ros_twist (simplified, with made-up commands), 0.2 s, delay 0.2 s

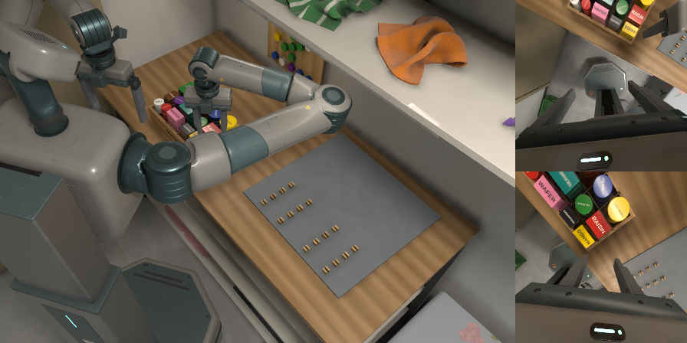R 412 -196 188, 0 0 -100, 18 -98 0, 62. L 284 11 339, 0 0 -100, 0 -100 0, 128. Base. Camera -443 -583 1177, 60 17 -79, 28 -96 0

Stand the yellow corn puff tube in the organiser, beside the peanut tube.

finished: true
